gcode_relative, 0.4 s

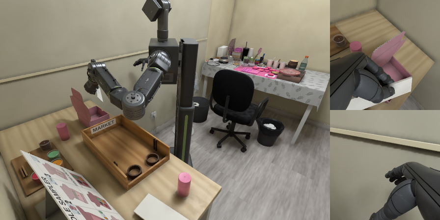R 260 -440 204, 56 32 -76, 75 -59 30, 81, tips 13 -10 103, 18 89 104, 3 90 105, -10 90 102, -24 88 86. L 436 169 266, -10 -75 -65, -85 -28 45, 0, tips 13 -29 104, 20 -41 105, 6 -41 105, -8 -35 50, -18 -34 45. Base. Camera 69 1118 682, -3 -86 -51, -100 3 1

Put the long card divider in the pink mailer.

T1 G91 G1 X0.3 Y-0.2 Z-0.2
T2 G91 G1 X44.2 Y-39.3 Z-80.5 A11.7 B-9.2 C10.3 S0.3
T2 M100 (thumb) 0.5 -1.1 -0.4
